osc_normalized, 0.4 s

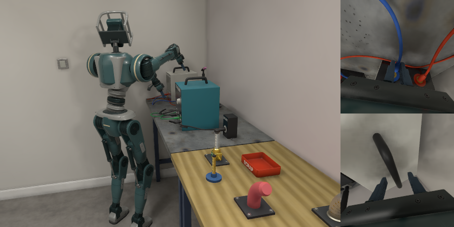R 720 -103 1170, 53 -13 -84, 66 68 31, 56. L 552 -2 933, 32 -30 -90, 69 73 0, 13. Base. Camera -1248 -1305 1487, 78 54 -30, 56 -83 -3

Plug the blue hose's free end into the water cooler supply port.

[0.000, 0.000, 0.000, 0.000, 0.000, 0.000, -0.03, -0.001, -0.008, -0.001, 0.000, 0.000, 0.000, 1.00, 0.000, 0.000, 0.000]
